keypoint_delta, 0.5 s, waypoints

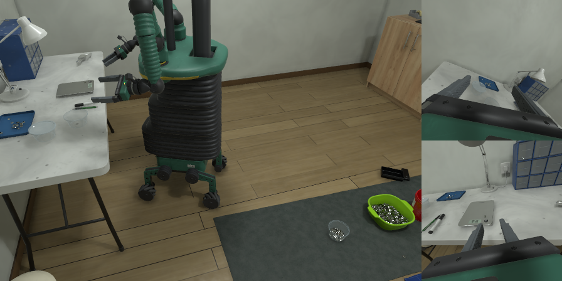R -690 771 1902, -81 44 -38, -45 -6 89, 43. L -492 610 1201, -99 11 8, 4 -32 94, 110. Base. Camera 1626, 0 59 80, 100 0 0

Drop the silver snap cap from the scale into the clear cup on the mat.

R368534422546535489536543467 L500501499499499501499499501
